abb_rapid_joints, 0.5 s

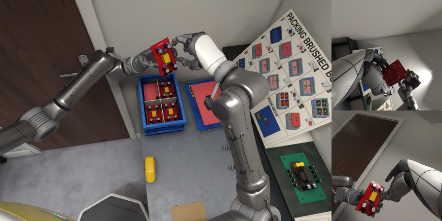R joints 27 52 4 125 89 -46 -8, 620 -224 1328, 45 65 -61, 38 48 79, 20, tips 14 26 135, 16 76 136, 7 47 80, -11 44 71. L joints 45 6 -22 79 124 -40 32, 653 -171 1254, -45 -73 52, -84 54 3, 66, tips 12 -10 134, 25 -92 136, 6 -92 136, -11 -92 132. Torso joints 855. Base. Camera 187 -297 1766, 47 12 -88, 25 -97 0
T_ROB_R: MoveAbsJ [26.7,51.6,4.1,124.5,89.4,-46.0,-7.8], vmax, fine, tool0;
T_ROB_R: g_MoveTo 19.6;
T_ROB_R: Set_thumb [14.4,25.7,134.5];
T_ROB_R: Set_index [16.2,76.1,135.8];
T_ROB_R: Set_middle [6.9,46.9,80.1];
T_ROB_R: Set_ring [-10.6,43.6,71.1];
T_ROB_L: MoveAbsJ [44.7,6.4,-22.2,79.0,124.2,-39.9,32.0], vmax, fine, tool0;
T_ROB_L: g_MoveTo 65.7;
T_ROB_L: Set_thumb [12.0,-10.1,133.6];
T_ROB_L: Set_index [24.7,-91.8,135.5];
T_ROB_L: Set_middle [6.1,-92.0,135.7];
T_ROB_L: Set_ring [-11.2,-91.8,131.8];
Set_torso [854.7];
Set_base [0.0,0.0,0.0];

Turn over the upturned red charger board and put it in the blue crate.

T_ROB_R: MoveAbsJ [26.8,51.5,4.0,124.5,89.3,-46.0,-7.8], vmax, fine, tool0;
T_ROB_R: g_MoveTo 20.2;
T_ROB_R: Set_thumb [14.0,26.2,134.5];
T_ROB_R: Set_index [16.1,75.9,135.8];
T_ROB_R: Set_middle [6.8,47.2,79.9];
T_ROB_R: Set_ring [-10.6,43.6,71.2];
T_ROB_L: MoveAbsJ [43.0,4.6,-24.3,85.2,125.1,-28.1,40.5], vmax, fine, tool0;
T_ROB_L: g_MoveTo 51.0;
T_ROB_L: Set_thumb [11.0,-17.0,133.7];
T_ROB_L: Set_index [24.5,-88.1,135.5];
T_ROB_L: Set_middle [6.1,-89.7,135.4];
T_ROB_L: Set_ring [-11.2,-90.8,131.9];
Set_base [-0.1,-0.1,0.0];
